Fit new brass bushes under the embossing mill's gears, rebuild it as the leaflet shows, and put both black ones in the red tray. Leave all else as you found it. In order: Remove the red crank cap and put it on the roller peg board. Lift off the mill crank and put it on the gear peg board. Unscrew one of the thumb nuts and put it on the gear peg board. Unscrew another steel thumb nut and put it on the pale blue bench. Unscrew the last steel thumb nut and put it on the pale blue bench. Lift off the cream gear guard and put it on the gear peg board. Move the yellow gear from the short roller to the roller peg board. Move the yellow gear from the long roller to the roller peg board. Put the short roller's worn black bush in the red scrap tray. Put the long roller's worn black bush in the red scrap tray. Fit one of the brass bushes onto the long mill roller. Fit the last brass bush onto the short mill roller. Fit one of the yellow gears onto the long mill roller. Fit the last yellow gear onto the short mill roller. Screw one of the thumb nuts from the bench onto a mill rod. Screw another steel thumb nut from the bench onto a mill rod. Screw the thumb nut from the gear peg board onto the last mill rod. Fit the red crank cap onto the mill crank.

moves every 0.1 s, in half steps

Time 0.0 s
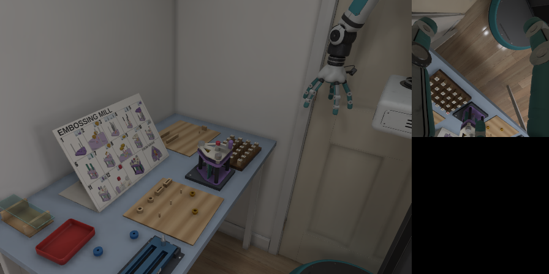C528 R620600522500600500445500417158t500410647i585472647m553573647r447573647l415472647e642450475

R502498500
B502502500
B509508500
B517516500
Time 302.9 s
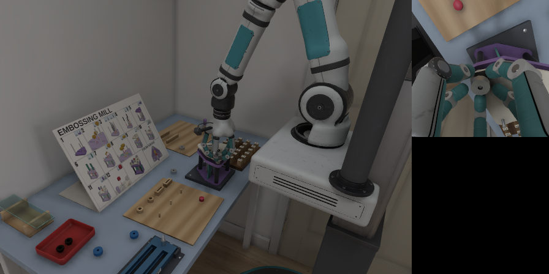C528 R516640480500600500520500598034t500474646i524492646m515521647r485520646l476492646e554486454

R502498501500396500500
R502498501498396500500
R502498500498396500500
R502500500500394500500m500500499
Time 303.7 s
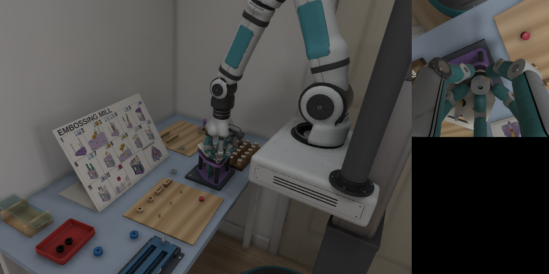C528 R516640480501600500402501518034t500474646i524492646m515520646r485520646l476492646e553486454

R502500500500394500500
R502498501500396500500
R502498501500396500500
R502498500500394500500
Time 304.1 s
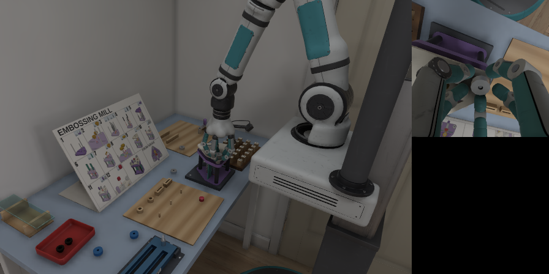C528 R516640480501600500418501443034t500474646i524492646m515521646r485520646l476492646e553486454

R502498500500394500500
R502498501500396500500
R502500501500396500500
R502500500500396500500
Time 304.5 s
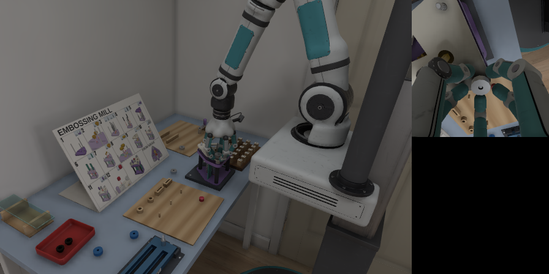C528 R516640480501600501484501401034t500474646i524492646m515521646r485520646l476492646e553486454

R502498500498394500500
R502498500498394500500
R502500501500404500500t500502500i498501500m499498500r501498500l501501500
R502500501500422500500t500505500i496501500m498497500r503497500l503501500
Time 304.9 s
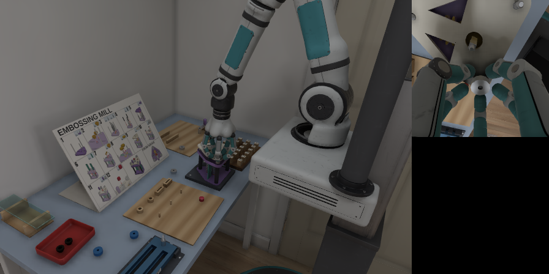C528 R516640480501600500555500417032t500476646i523492646m514520646r486519646l477492646e553486454

R502498500500446502500l504501500
R502498500500474502500t500505500i496501500m498497500r503497500l504501500
Rt500505500i496502500m498497500r502496500l504501500
Rt500505500i496502500m498497500r502496500l504502500
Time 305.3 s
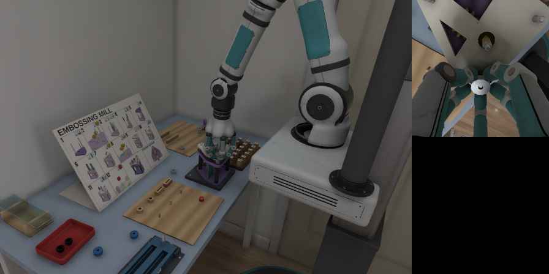C528 R516640480500600501569501428023t500481647i519494647m512517646r488516647l481494646e554486454

Rt500499500i500501500m497496500r501498500l504502500
R502500501500510500500m500501500r500500499l502501500
R502500501500530500500t500506497i494502497m497496497r504494497l505501497
R502500501500556500500t500511496i488504494m493491494r507490494l510503494
